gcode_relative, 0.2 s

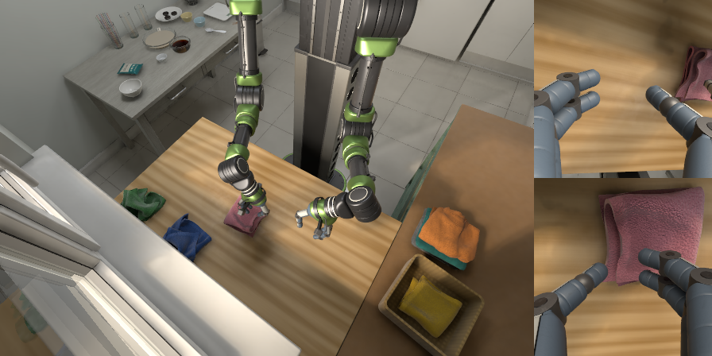R 521 65 895, 8 -6 -100, 12 -99 7, 29, tips 0 -23 146, 12 23 147, -12 23 147. L 497 281 967, 24 -20 -95, 15 -96 24, 44, tips 0 31 146, 12 -30 147, -12 -30 147. Base. Camera 820 407 1833, -40 -35 -85, -57 82 -7

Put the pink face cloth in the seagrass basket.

T1 G91 G1 X0.0 Y0.0 Z0.0 A0.0 B0.0 C0.0 S28.5
T2 G91 G1 X0.0 Y0.0 Z0.0 A0.0 B0.0 C0.0 S43.9
